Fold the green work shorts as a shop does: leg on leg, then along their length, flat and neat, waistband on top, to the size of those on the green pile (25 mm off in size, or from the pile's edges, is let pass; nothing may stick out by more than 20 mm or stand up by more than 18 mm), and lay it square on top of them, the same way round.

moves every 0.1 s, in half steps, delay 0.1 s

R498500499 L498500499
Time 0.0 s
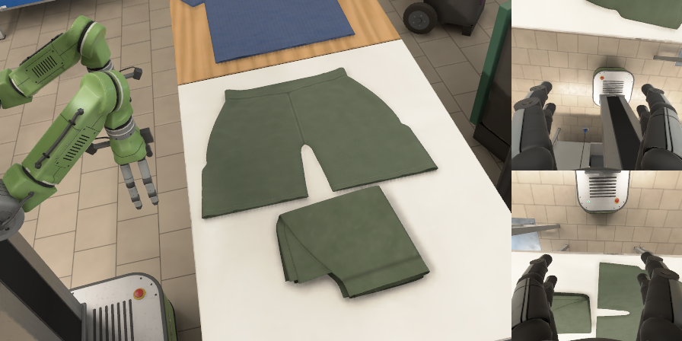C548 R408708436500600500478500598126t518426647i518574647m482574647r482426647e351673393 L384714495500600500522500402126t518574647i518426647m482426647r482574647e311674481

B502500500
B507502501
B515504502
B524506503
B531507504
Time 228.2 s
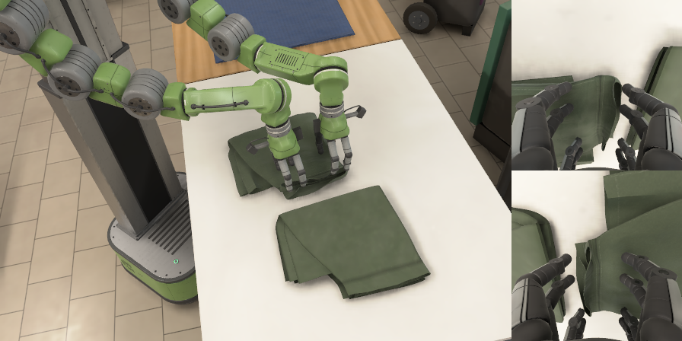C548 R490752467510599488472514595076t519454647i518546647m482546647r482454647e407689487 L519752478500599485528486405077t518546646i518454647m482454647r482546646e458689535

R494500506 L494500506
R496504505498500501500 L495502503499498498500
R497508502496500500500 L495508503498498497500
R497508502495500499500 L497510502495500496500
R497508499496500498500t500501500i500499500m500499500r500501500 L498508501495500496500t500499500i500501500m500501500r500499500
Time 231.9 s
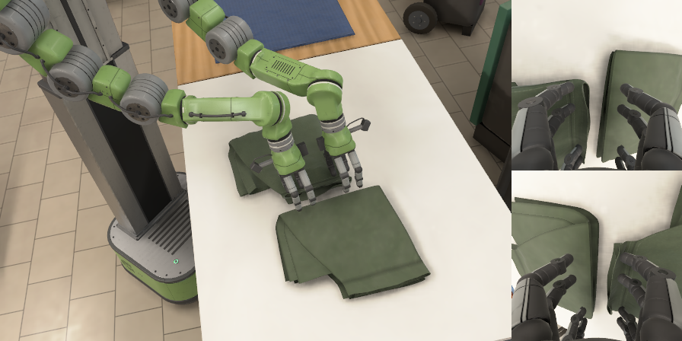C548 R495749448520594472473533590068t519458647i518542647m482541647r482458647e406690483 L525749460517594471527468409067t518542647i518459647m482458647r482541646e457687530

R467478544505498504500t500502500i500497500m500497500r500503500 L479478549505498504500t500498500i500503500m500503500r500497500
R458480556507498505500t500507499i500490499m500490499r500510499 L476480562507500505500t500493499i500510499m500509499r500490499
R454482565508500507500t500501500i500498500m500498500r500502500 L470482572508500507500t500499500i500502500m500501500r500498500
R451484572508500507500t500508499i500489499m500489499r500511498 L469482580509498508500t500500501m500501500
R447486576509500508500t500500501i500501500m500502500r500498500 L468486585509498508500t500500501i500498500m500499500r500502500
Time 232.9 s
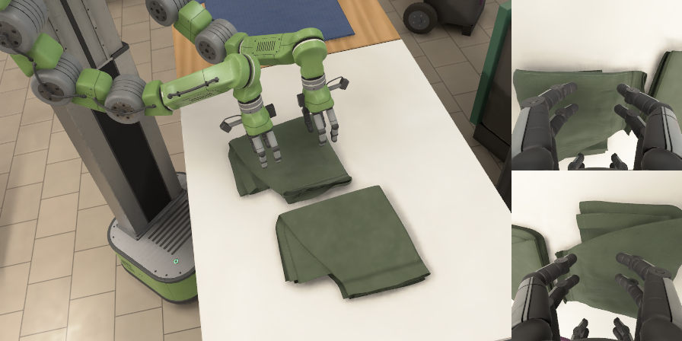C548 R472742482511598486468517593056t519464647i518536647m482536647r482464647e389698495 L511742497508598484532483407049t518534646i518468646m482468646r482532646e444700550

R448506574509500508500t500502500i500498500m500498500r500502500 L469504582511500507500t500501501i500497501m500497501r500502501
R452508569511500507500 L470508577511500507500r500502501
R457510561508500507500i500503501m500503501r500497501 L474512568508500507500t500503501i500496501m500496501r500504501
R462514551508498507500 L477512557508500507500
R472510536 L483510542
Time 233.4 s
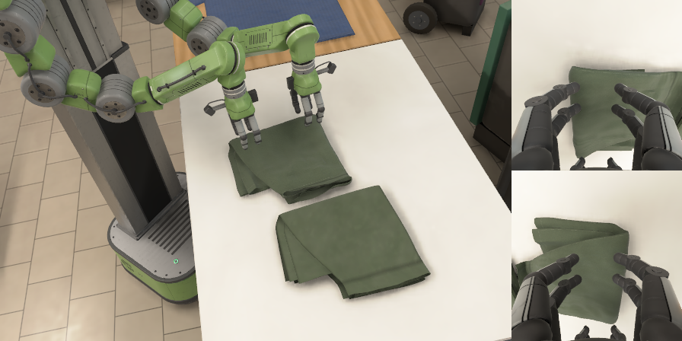C548 R460744500505600493467508594050t519467647i518533647m482533647r482467646e382701499 L504744516502600492533492406050t518533647i518467647m482467647r482533647e437702558

R485506518504500502500 L490506519504500502500
hold
hold
hold
hold
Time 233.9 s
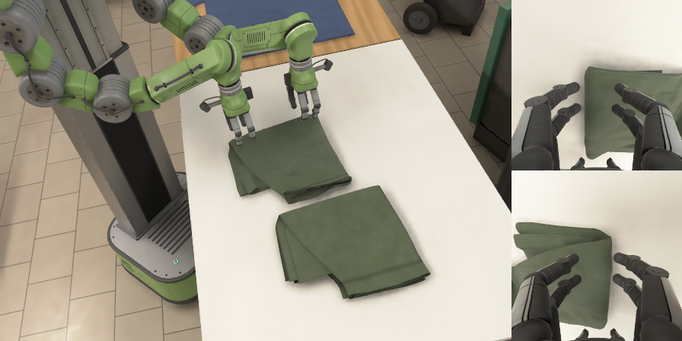C548 R458746504503600496466505594051t519467647i518533647m482533647r482467647e381701499 L503745520500600494534494406050t518533647i518467647m482467647r482533647e437702559

R502518503 L498518501
R506540506 L498540501
R508552507 L497552499
R507548505 L497548499
R504532502 L497532499
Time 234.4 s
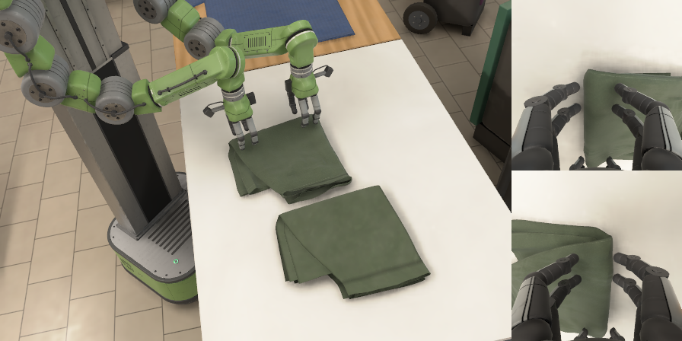C548 R459753505503600496466505594051t519467647i518533647m482533647r482467647e382704500 L503753520500600494534495406050t518533647i518467647m482467647r482533647e436705559

R498518501 L497516499
R497506499 L497506499
R497506499 L496506500
R497506499 L497506499
R497506499 L498506501
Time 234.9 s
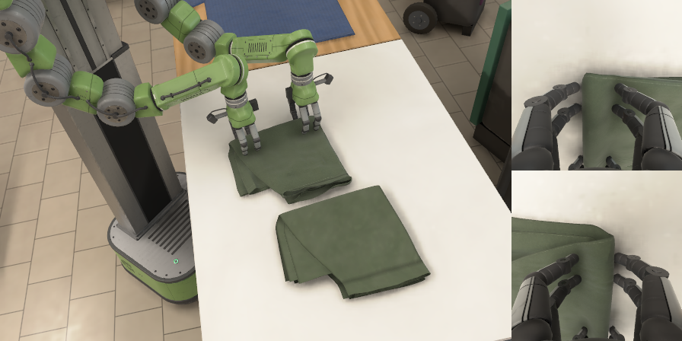C548 R460758505503600496466505594050t519467647i518533647m482533647r482467647e381705500 L503758520500600494534494406050t518533647i518467647m482467647r482533647e435707560

R497506499 L498506501t500500499
R497508499 L498506501
Rt500501500 L497504499t500499499
R497504499 Lr500501500
hold
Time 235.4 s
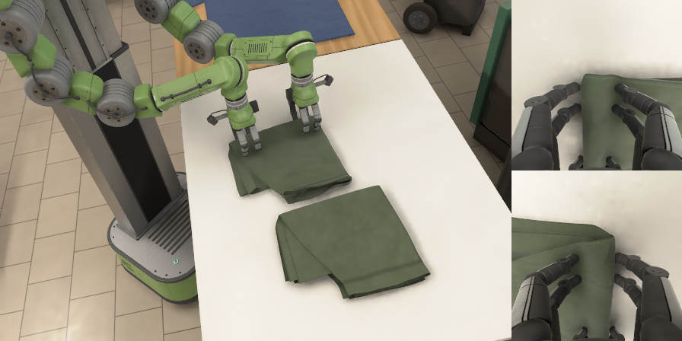C548 R460759505504600495466506594050t519467647i518533647m482533647r482467646e381705500 L503759520500600494533494406050t518533646i518467647m482467647r482532646e435707560

hold
R499504498t500503499i500496499m500496499r500503500 L497502499t500498500i500505499m500505499r500496500
R498504497t500510498i500486497m500486497r500513498 L498502497t500489498i500517496m500517496r500483497
R497504495t500520494i500472491m500472491r500527492 Lt500478494i500532489m500532489r500469490
R497504495t500529489i500461483m500462483r500539483 L498502497t500469489i500541481m500541481r500458481
R498502497t500523491i500470487m500470487r500531486 L498502497t500477492i500529487m500529487r500470486
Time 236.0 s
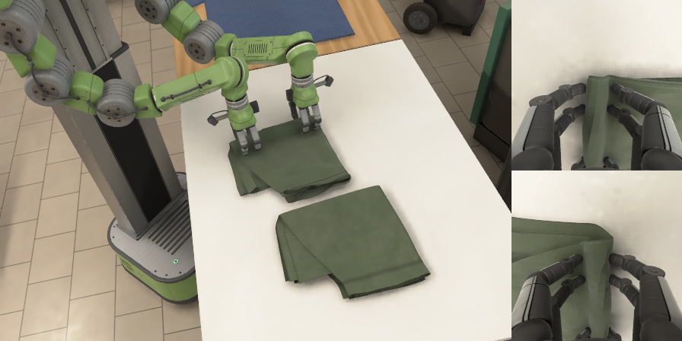C548 R460759504504600495466506594017t519481643i518514642m482515642r482484642e381705500 L503759520500600494534494406013t518518643i518489641m482488641r482513642e436707559

R500502496t500512496i500485494m500484494r500518493 L500500496t500488496i500514495m500517493r500481492
R497502495t500506499i500494499m500491498r500510497 L500502496t500494499i500507499m500510498r500488497
R499502494t500497503i500506505m500503504r500498503 L500502496t500503502i500495504m500497503r500501502
R499504494t500491504i500515507m500512505r500489505 L500504496t500509504i500485506m500488505r500511505
R499504494m500511505 L499504494i500486506m500489505
